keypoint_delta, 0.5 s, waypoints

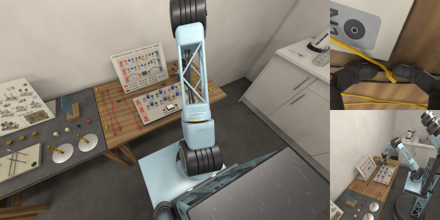R 175 785 851, 10 98 18, -66 -7 75, 23, tips 0 -24 156, 30 125 157, 0 22 160, -30 125 157. Base. Camera 789, 0 83 56, 100 0 0

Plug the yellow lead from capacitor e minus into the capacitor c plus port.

R500505500495499505501499498t500498502i500500501m500492500r500500500 B500500500
